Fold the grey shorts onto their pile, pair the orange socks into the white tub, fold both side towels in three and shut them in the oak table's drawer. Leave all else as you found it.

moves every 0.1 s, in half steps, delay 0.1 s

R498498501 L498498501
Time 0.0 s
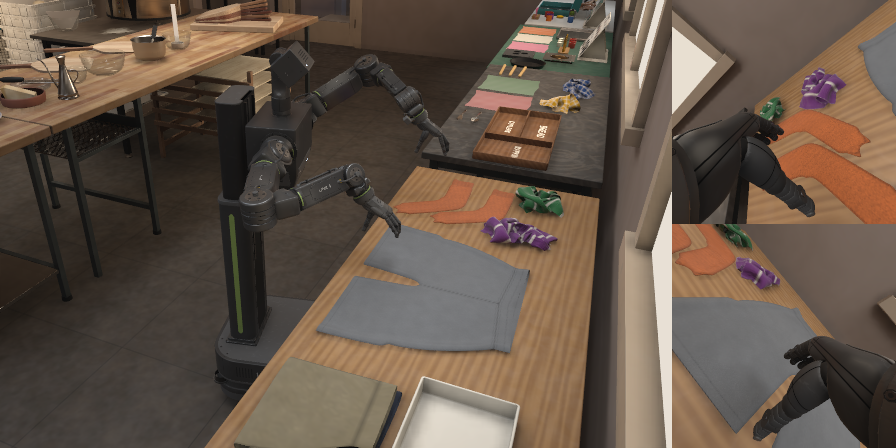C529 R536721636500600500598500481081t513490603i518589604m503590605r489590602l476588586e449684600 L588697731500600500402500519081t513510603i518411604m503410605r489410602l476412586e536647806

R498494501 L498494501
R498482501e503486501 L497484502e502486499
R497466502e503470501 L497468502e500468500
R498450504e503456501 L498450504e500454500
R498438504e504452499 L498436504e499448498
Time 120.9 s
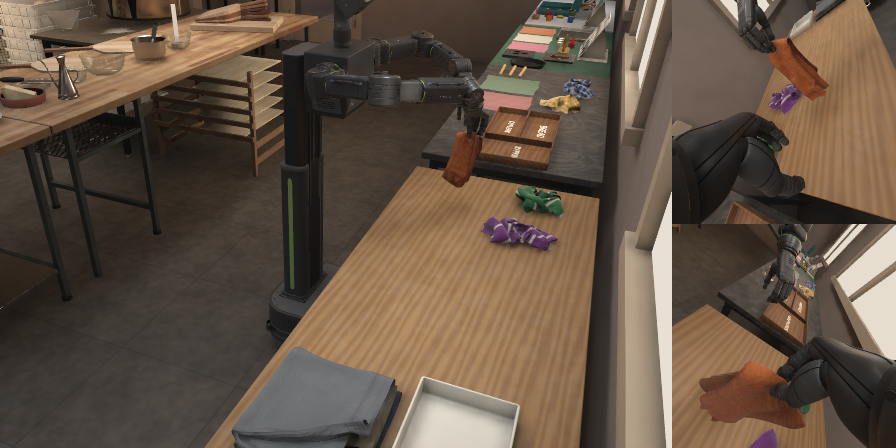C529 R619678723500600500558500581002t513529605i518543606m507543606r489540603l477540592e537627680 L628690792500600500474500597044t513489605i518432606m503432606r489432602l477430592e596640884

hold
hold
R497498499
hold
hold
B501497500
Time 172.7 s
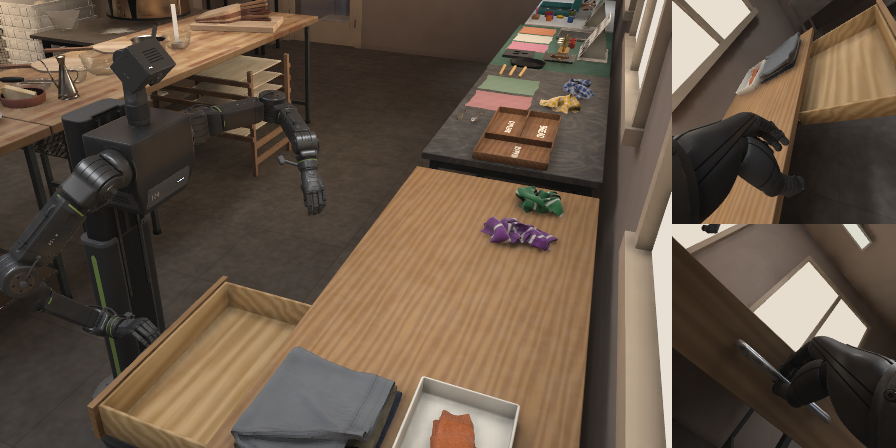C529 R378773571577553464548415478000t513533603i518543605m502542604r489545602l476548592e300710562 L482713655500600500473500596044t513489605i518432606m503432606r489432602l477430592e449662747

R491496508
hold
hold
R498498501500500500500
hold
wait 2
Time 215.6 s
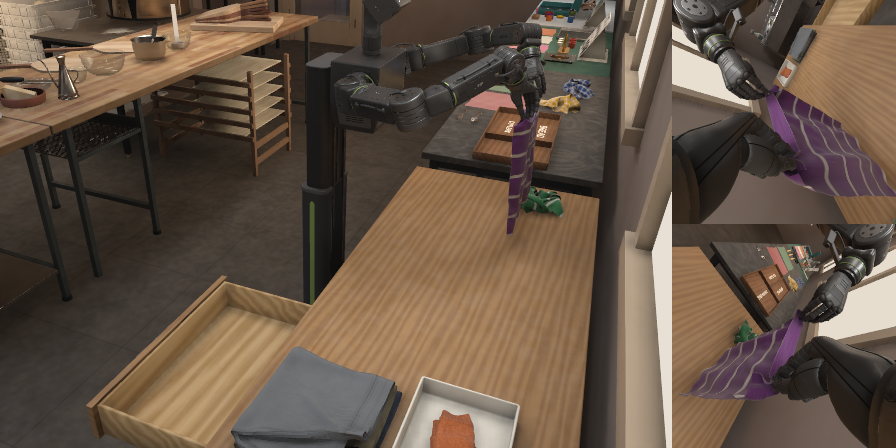C529 R637638657529594483550500587000t513537604i518546607m502539606r490538602l477540591e548623624 L657638700532594488535500594000t513466605i518456606m506455607r489462602l477460592e633616795

hold
hold
hold
hold
hold
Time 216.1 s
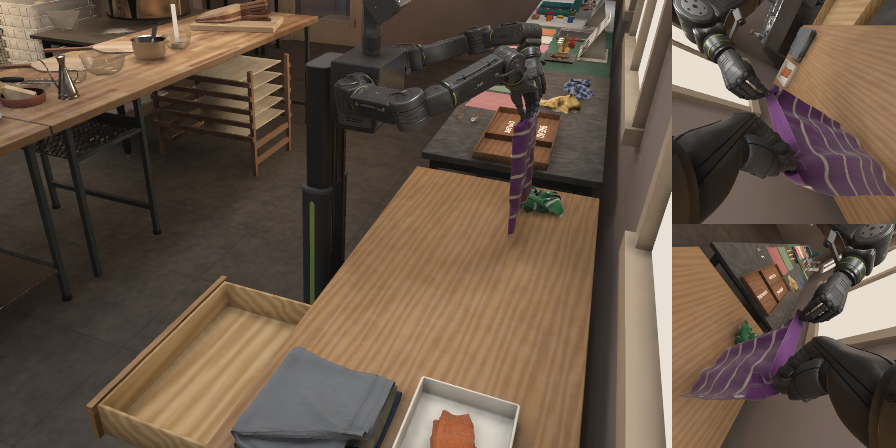C529 R637638657529594483550500587000t513537604i518546607m502539606r490538602l477540591e548623624 L657638700532594488535500594000t513466605i518456606m506455607r489462602l477460592e633616795

hold
hold
hold
hold
hold
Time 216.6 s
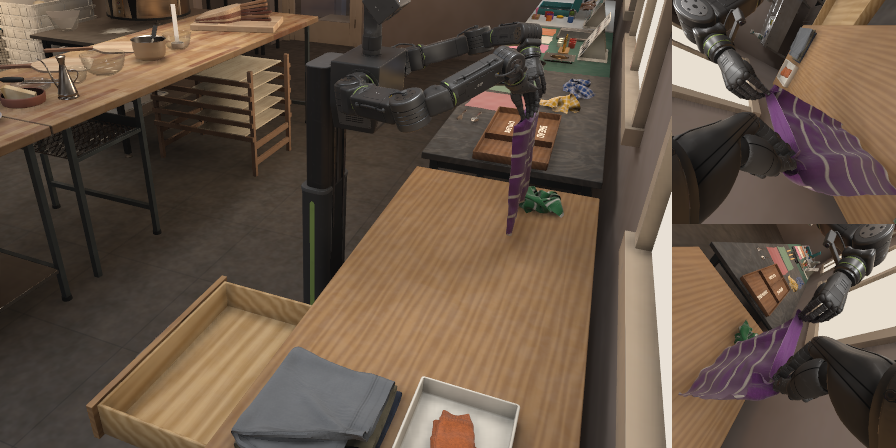C529 R637638657529594483550500587000t513537604i518546607m502539606r490538602l477540591e548623624 L657638700532594488535500594000t513466605i518456606m506455607r489462602l477460592e633616795

hold
hold
hold
hold
hold
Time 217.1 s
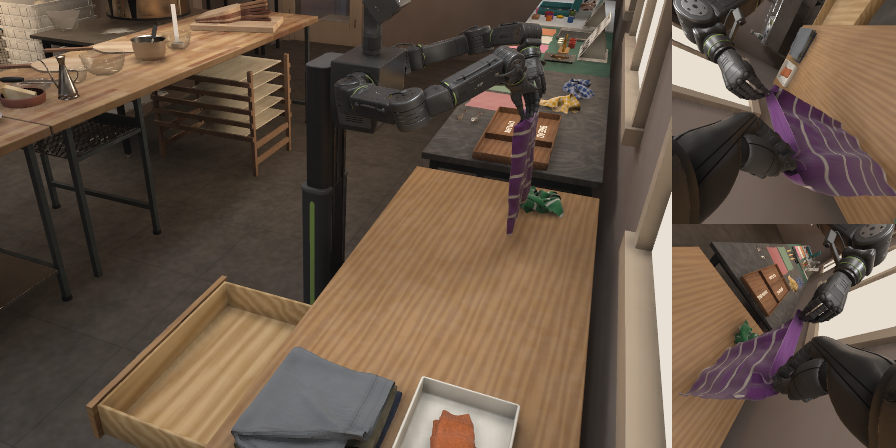C529 R637638657529594483550500587000t513537604i518546607m502539606r490538602l477540591e548623624 L657638700532594488535500594000t513466605i518456606m506455607r489462602l477460592e633616795

hold
hold
hold
R513504491498500497500 L512504492498500497500
R528510481497500492500 L526510482497500492500
R540514473495500489500 L540516473496500491500
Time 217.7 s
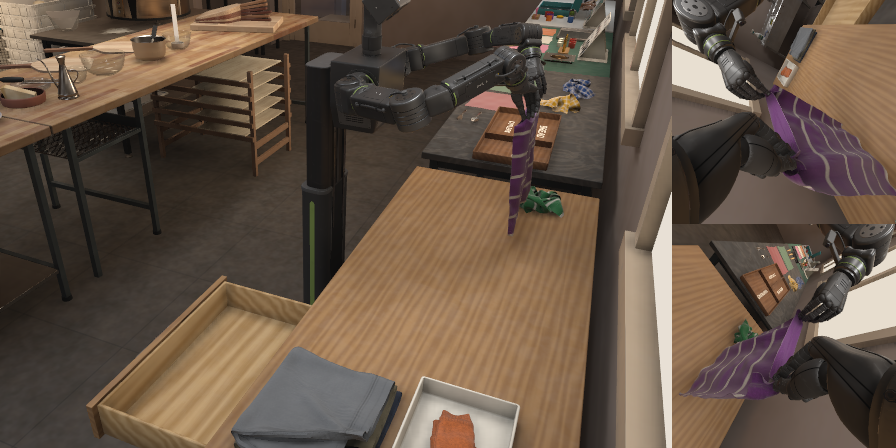C529 R638639656530594482550500587000t513537604i518546607m502539606r490538602l477540591e548623624 L658639700533594488535500594000t513466605i518456606m506455607r489462602l477460592e633616795

R541516472495500489500 L542516469496500488500
R541516472493500490500 L542516469496498488500
R540516473493500490500 L540516470495498486500
R541514474494500487500 L540516470495498486500
R536516475495502489500 L538518474495500489500
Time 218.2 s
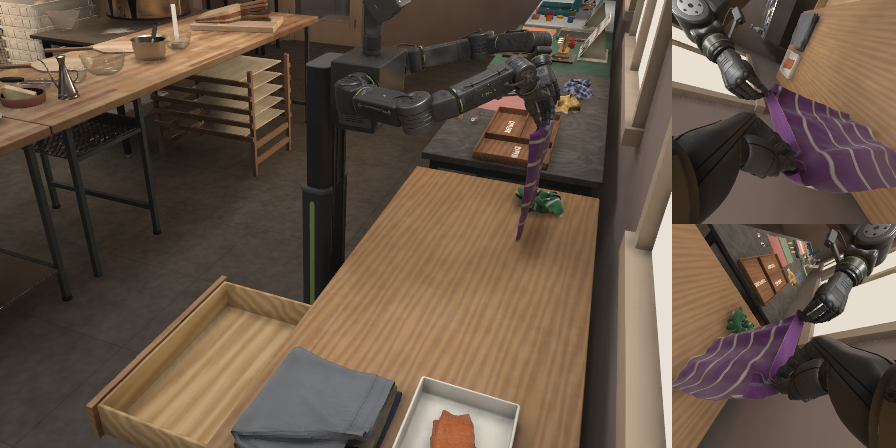C529 R648643650537590479550500587000t513537604i518546607m502539606r490538602l477540591e553626626 L668642693540590486534500594000t513466605i518456606m506455607r489462602l477460592e634618788

R516528489 L517528486
R491542501e487518492 L491542501e505516507
R472550512500500500500e473518482 L472552512500500500500
R464552518e473522482 L462552519501500502500
R456550521502498503500 L457550522502500503500
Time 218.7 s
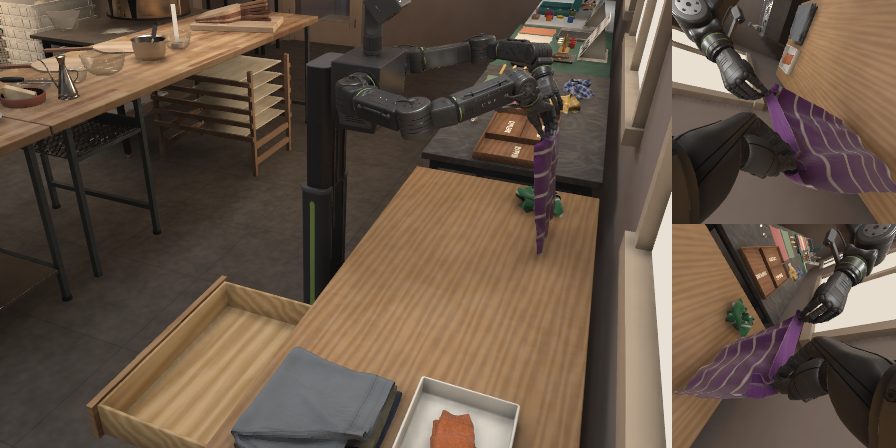C529 R649651648540589477550500587000t513537604i518546607m502539606r490538602l477540591e552629625 L669651691543589484534500594000t513466605i518456606m506455607r489462602l477460592e635622787

R453546523 L453546523501500504500
R448544524503498505500 L451544524502500506500
R447542525502500506500 L447542525502502506500
R447542525503500508500 L447540525503502505500
R447540525 L447540525502502506500
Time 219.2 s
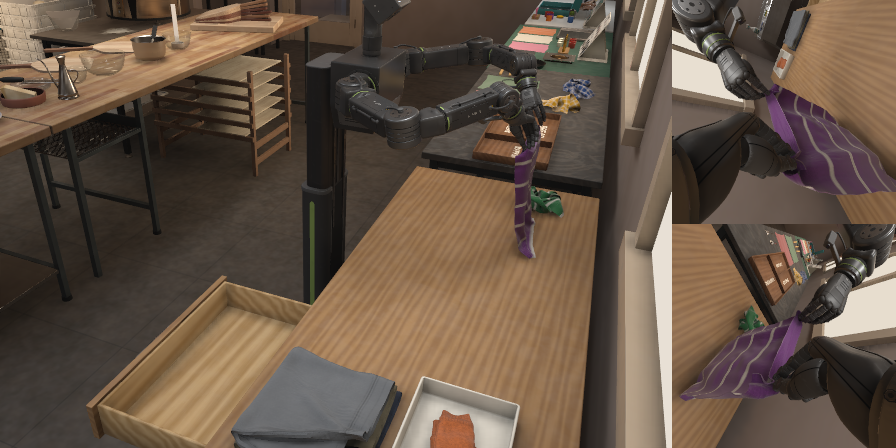C529 R639661653538590479550500587000t513537604i518546607m502539606r490538602l477540591e544634621 L659661696540590485534500594000t513466605i518456606m506455607r489462602l477460592e635626795

R447540525503498505500 L447542525502502506500e497508524
R447542525503498505500 L448542526502502506500
R447542525505498507500 L448540526502500506500
R447542525505498507500e470508492 L448540526503500508500
R448540526502498506500 L447540525503502508500
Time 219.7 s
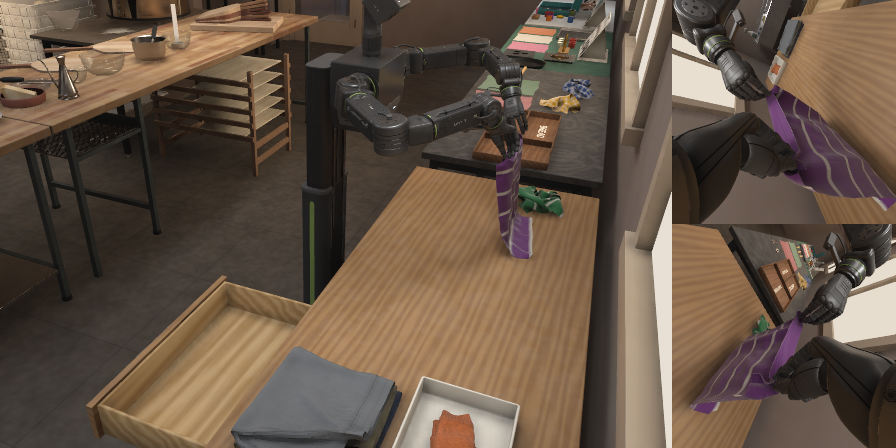C529 R627670658534592481549500587000t513537604i518546606m502539605r490538602l477540591e535638618 L647670701537592486535501594000t513466605i518456606m506455607r489462602l477460592e634628802

R448538526502498506500 L447540525505502507500
R447538525503498508500 L447540525503502505500
R447538525505498507500 L448540526502502506500
R447540525505498507500 L447538525502502506500
R447540525505498507500 L447538525503502508500
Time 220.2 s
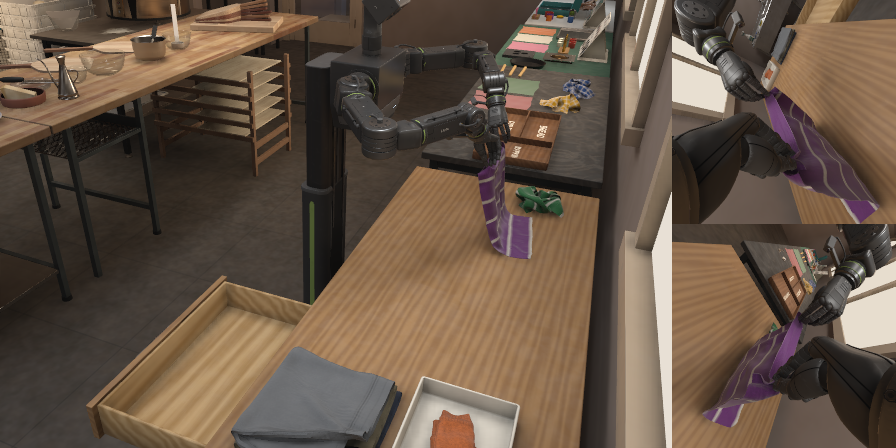C529 R617678663531594483548500588000t513537604i518546606m502539605r490538602l477540591e528640616 L637678706533594487536500593000t513466605i518456606m506455607r489462602l477460592e633631806

R449538525 L447538525503502508500
R449538525503498505500 L448540526503502508500
R449540525502498506500 L448540526503502505500
R447540525503498508500 L448540526503502505500
R447538525503498508500 L447538525502502506500
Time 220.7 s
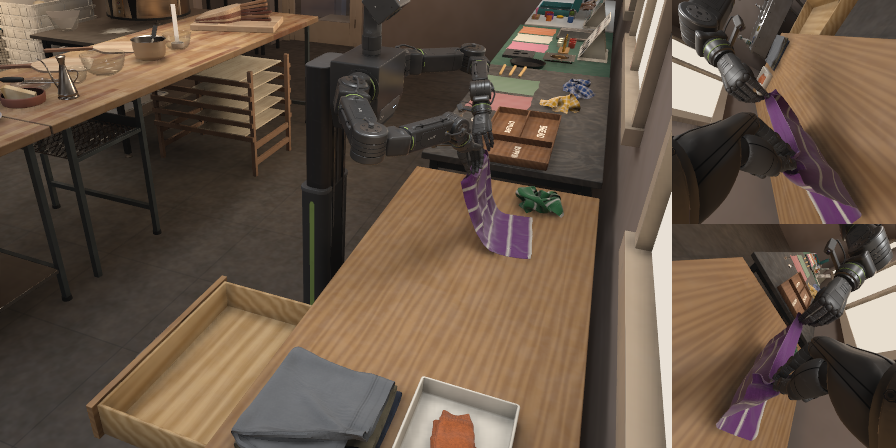C529 R606687668527595486547500588000t513537604i518546606m502539605r490538602l477540591e521643616 L626687711528595489537500593000t513466605i518456606m506455607r489462602l477460592e632635810

R447538525505498507500 L448538524503502508500e497516509
R448540524505498507500 L450540522503502508500
R453540523503498508500 L453540523505502507500
R454538522503498508500 L453540523502502506500
R454538522502498506500 L453540523502502506500
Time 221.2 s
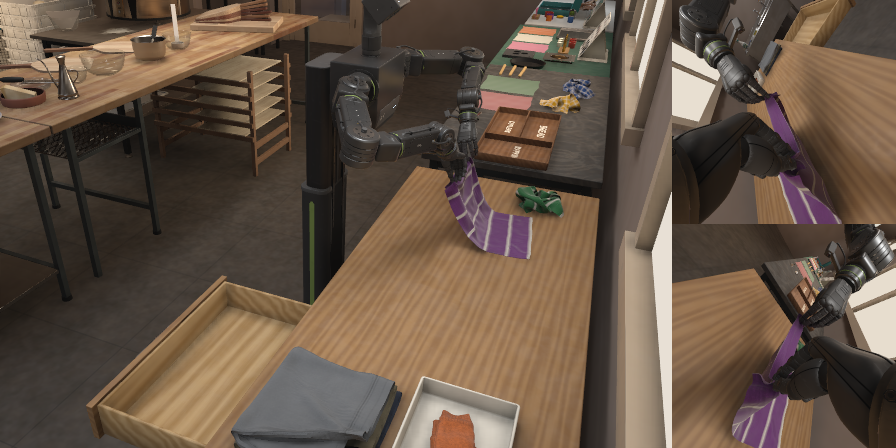C529 R594697674522597489545500589000t513537604i518545606m502539605r490538602l477540591e516645615 L614697716523597491539500592000t513466605i518456606m506455607r489462602l477460592e631640812

R454540522503498505500 L453538523502502506500
R453540523503498505500 L454538522505502507500
R454538522503498508500e488506501 L454538522505502507500
R454538522503498508500e488506501 L454540522505502507500
R456538521502498506500e488506501 L454540522502502506500
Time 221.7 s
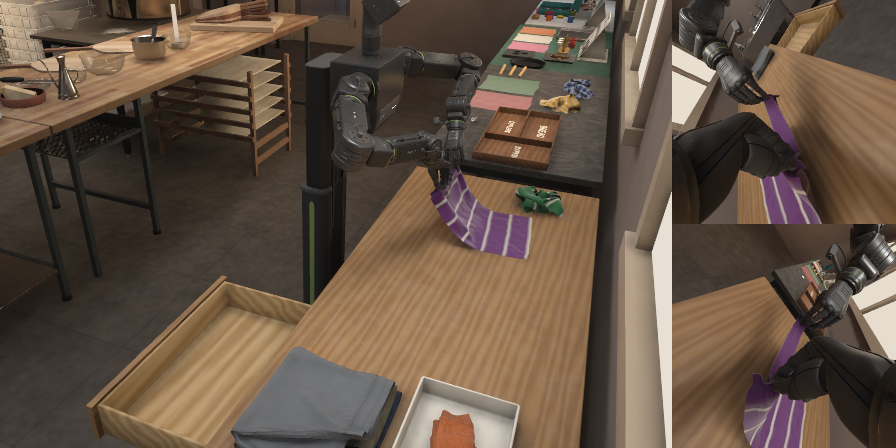C529 R584706679518598492544500590000t513537604i518545606m502539605r490538602l477540591e511648616 L604706721518598492540500592000t513466605i518456606m506455607r489462602l477460592e630646814

R454540522503498505500 L454540522502502506500
R453540523503496505500 L453538523502502506500
R454536522503498508500 L456536521502502506500
R469524514 L469524514
R484512509 L484512509501502502500
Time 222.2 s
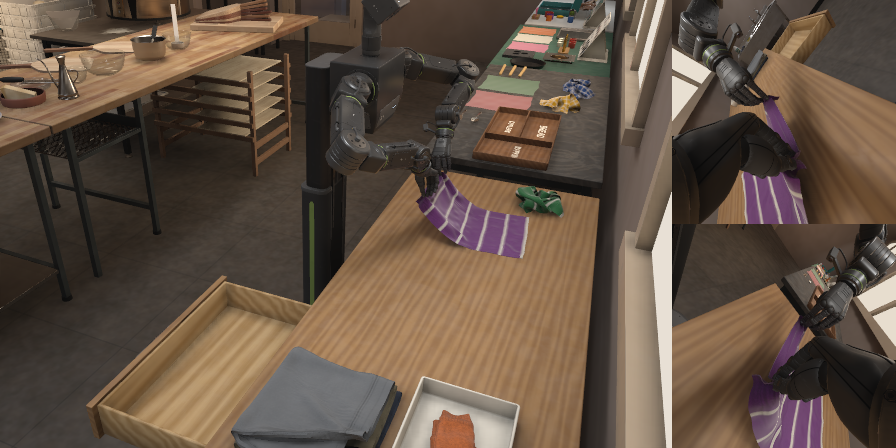C529 R574714683514599494542500591000t513537604i518545606m502538605r490538602l477540591e508650616 L594714725513599494541500591000t513466605i518456606m506455607r489462602l477460592e628653815

hold
hold
L498500501
hold
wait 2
R508510497503498508500 L504510499503498508500
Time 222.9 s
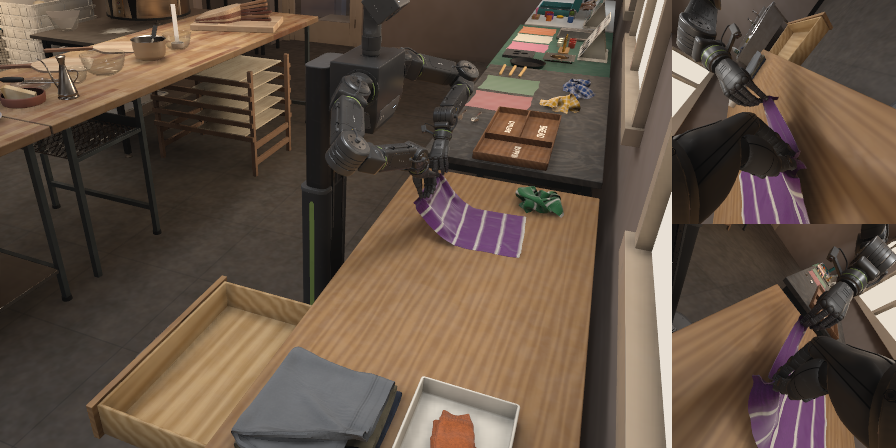C529 R573716684513599494542500591000t513537604i518545606m502538605r490538602l477540591e508651616 L593715726513599494542500591000t513466605i518456606m506455607r489462602l477460592e628654815

R517522493506496513500 L512522496506496515500
R526530492508494519500 L518532498509494520500
R528532491509494520500 L521534495509494520500
R530528491510494522500 L523528494510496522500e513484477
R532522490510496522500 L529524492510498522500
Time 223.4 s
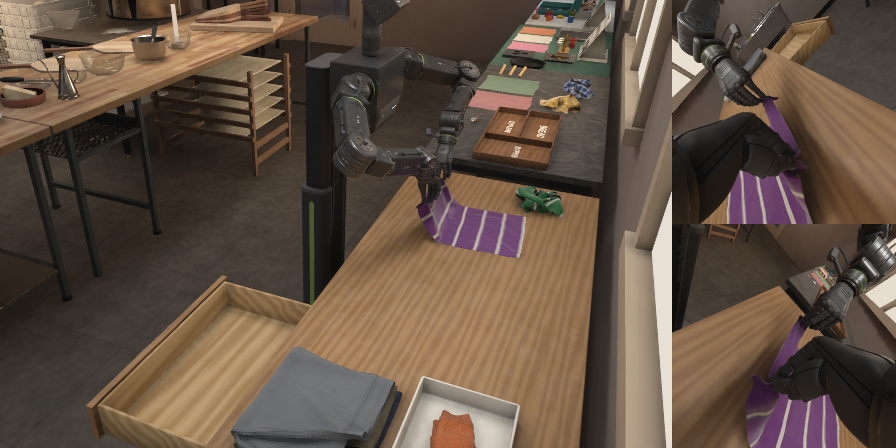C529 R577720682503600499540500592000t513537604i518545606m502538605r490538602l477540591e514653617 L596720725503600499540500592000t513466605i518456606m506455607r489462602l477460592e628654813

R535518488509498523500m502491495 L532518490509498523500
R537516487509500523500 L534518489509498523500
R537516487509500523500 L535516488509498523500
R535516488509498523500 L535516488510498525500
R535516488509498523500m501490494 L534516489510498525500
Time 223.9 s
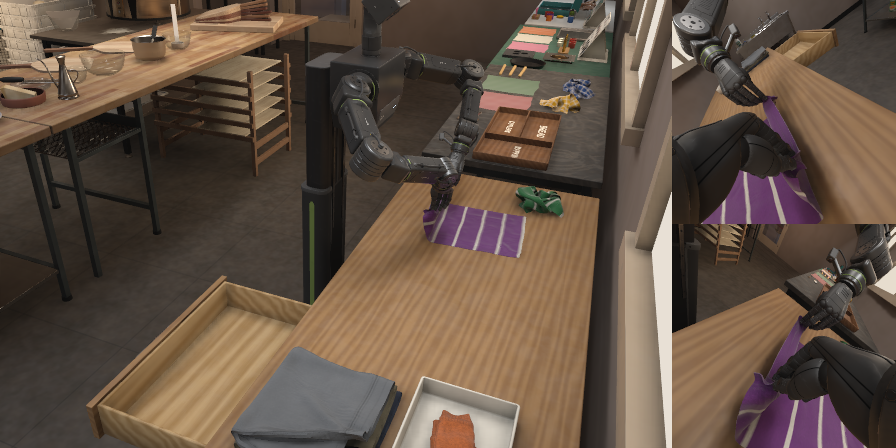C529 R584725680485599506538500592000t513537604i518545606m504539606r490538602l477540591e525656619 L602725723485599506538500592000t513466605i518456606m506455607r489462602l477460592e631652808

R535518488509498523500 L533516487510498525500
R535518488509500523500 L531520488509498523500
R534520489510500525500 L531520488509500523500
R533522487510500525500 L531522488510500525500
R533522487510500525500 L533522487510500525500
